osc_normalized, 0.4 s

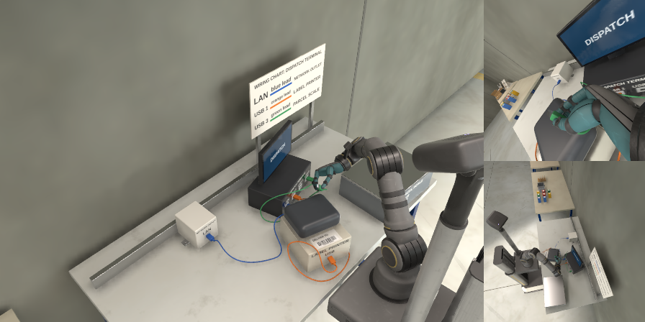R 407 -62 205, -41 90 -16, 86 33 -38, 5, tips 13 29 105, 18 46 106, 3 47 105. Base. Camera -192 847 1219, 57 -52 -64, -70 -71 -4

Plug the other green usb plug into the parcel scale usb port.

[-0.431, -0.282, -0.016, 0.007, 0.428, -0.426, 1.00, 0.006, 0.026, -0.019, 0.001, -0.022, -0.011, -0.005, -0.006, -0.006, 0.000, 0.000, 0.000]
